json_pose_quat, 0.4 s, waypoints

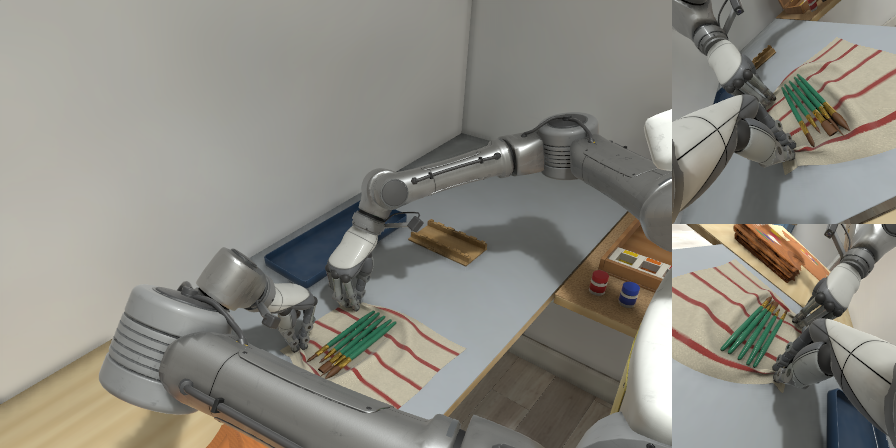R 643 -178 17, 0 -1 -100, 8 100 -1, 0, tips 17 43 135, 25 55 136, 7 55 136, -11 44 66. L 653 -29 17, 0 0 -100, 7 100 0, 0, tips 17 -41 136, 26 -52 135, 9 -53 136, -11 -44 65. Base. Camera 91 482 747, 56 -63 -54, -76 -64 -5
{"right": {"position": [0.643, -0.178, 0.017], "rotation": [0.001, 0.039, 0.999, -0.005], "gripper": 0.000, "thumb": [0.017, 0.043, 0.135], "index": [0.025, 0.055, 0.136], "middle": [0.007, 0.055, 0.136], "ring": [-0.011, 0.044, 0.066]}, "left": {"position": [0.653, -0.029, 0.017], "rotation": [0.001, 0.035, 0.999, 0.001], "gripper": 0.000, "thumb": [0.017, -0.041, 0.136], "index": [0.026, -0.052, 0.135], "middle": [0.009, -0.053, 0.136], "ring": [-0.011, -0.044, 0.065]}, "base": [0.000, 0.000, 0.000]}

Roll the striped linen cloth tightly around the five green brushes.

{"right": {"position": [0.630, -0.180, 0.044], "rotation": [0.000, 0.034, 0.999, -0.002], "thumb": [0.020, 0.065, 0.127], "index": [0.023, 0.046, 0.132], "middle": [0.006, 0.044, 0.130], "ring": [-0.011, 0.045, 0.061]}, "left": {"position": [0.640, -0.025, 0.045], "rotation": [0.000, 0.035, 0.999, 0.003], "thumb": [0.020, -0.064, 0.127], "index": [0.023, -0.043, 0.132], "middle": [0.006, -0.042, 0.131], "ring": [-0.011, -0.045, 0.061]}}
